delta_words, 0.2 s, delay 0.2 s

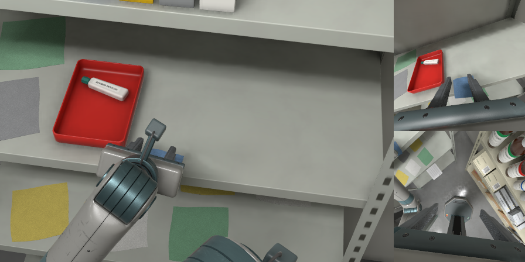R 20 726 202, 0 100 0, 59 0 -80, 128. L -66 940 682, 10 65 75, 96 12 -23, 49. Camera 997, 1 79 61, 100 -1 0

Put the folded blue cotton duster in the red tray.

R right 0 tipaway 0 L right 3 down 5 near 53 tipaway 17 cw 20 tipleft 26 open 1
